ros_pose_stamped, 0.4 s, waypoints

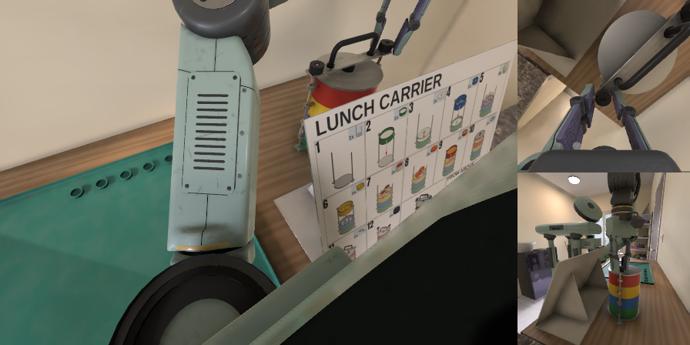R 464 -497 235, 0 0 -100, 80 60 0, 31. Base. Head -33 55. Camera 217 -39 437, 48 -31 -82, -54 -84 0
pose: {position: {x: 0.4638, y: -0.4973, z: 0.2351}, orientation: {x: -0.449, y: -0.894, z: -0.001, w: 0.002}}
gripper: {position: 0.0308}
base: {forward: 0.0000, left: 0.0000, turn_left: 0.000}
head: {pan: -0.576, tilt: 0.958}

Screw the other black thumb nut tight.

pose: {position: {x: 0.4637, y: -0.4972, z: 0.2352}, orientation: {x: -0.791, y: -0.612, z: -0.001, w: 0.001}}
gripper: {position: 0.0199}
base: {forward: 0.0000, left: -0.0001, turn_left: 0.000}
